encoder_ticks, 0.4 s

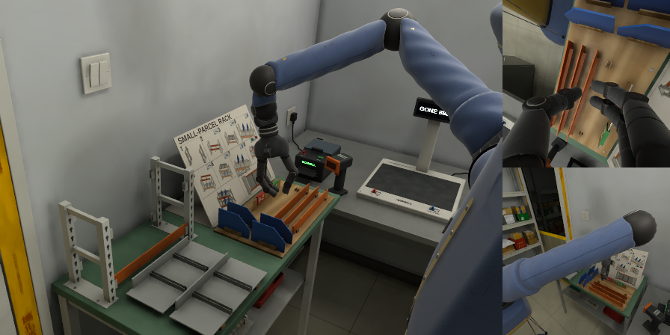R joints 119 44 -129 106 -78 29 129, 663 -350 95, -30 0 -95, 92 25 -29, 14, tips 0 -19 177, 15 17 178, -15 17 178. Torso joints 608. Base. Camera 150 787 769, 43 -79 -44, -86 -50 6
3405,2553,575,3253,1163,2380,3512,14,0,-19,177,15,17,178,-15,17,178,608,0,0,2048

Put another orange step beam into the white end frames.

3383,2583,540,3216,1154,2365,3600,14,0,-19,177,15,17,178,-15,17,178,608,0,0,2048
